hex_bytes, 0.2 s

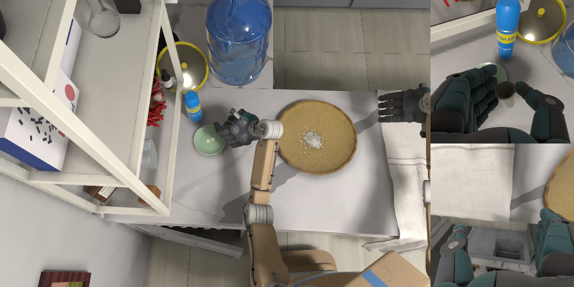R 695 1244 610, 13 92 37, -99 12 6, 156, tips 0 -96 181, 43 93 184, 14 93 184, -14 93 184, -43 93 184. L -15 1341 591, -59 72 37, 52 -1 85, 38, tips 0 42 180, 43 -22 184, 14 -22 184, -14 -22 184, -43 -22 184. Camera 1463, -5 93 36, 100 5 0

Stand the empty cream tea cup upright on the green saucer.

8008008008008008000008008008008008008008008008008008008008008008008836EC8E58A09BB853DAF800800800800800800800800800800800800800800800
